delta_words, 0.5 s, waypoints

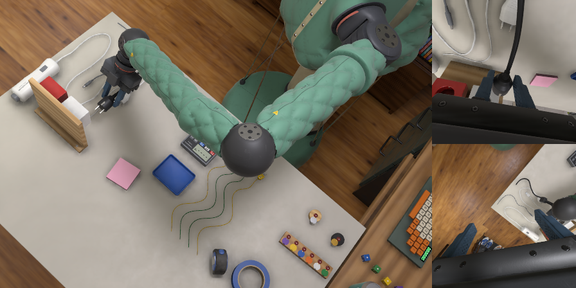R -17 939 954, 0 100 0, 24 0 -97, 110. L -112 1280 649, -31 87 -39, 78 0 -63, 35. Camera 1388, 15 92 37, 99 -16 0

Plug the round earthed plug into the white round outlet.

R right 1 away 1 tipaway 0 L left 14 up 23 away 32 cw 2 close 35
